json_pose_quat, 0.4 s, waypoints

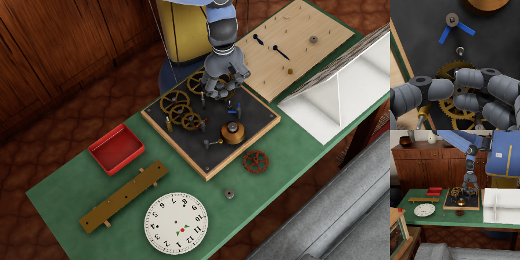R 671 -186 903, 0 0 -100, -3 -100 0, 0, tips 0 -13 158, 15 10 160, -15 9 159. Camera 1396 -490 1929, -52 13 -84, 39 91 -10
{"arm": {"position": [0.671, -0.186, 0.903], "rotation": [0.000, -1.000, 0.014, 0.002], "gripper": 0.000, "thumb": [0.000, -0.013, 0.158], "index": [0.015, 0.010, 0.160], "middle": [-0.015, 0.009, 0.159]}}

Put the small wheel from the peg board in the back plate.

{"arm": {"position": [0.671, -0.187, 0.896], "thumb": [0.000, -0.012, 0.157], "index": [0.015, 0.010, 0.159]}}
